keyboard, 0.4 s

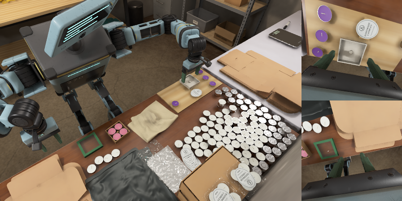R -404 668 351, -1 100 0, -80 -1 -60, 50. L 216 727 808, -1 100 1, -80 -1 -61, 99. Base. Camera 789, -1 76 65, 100 2 0

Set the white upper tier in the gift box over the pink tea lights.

L> d1 f3 w2
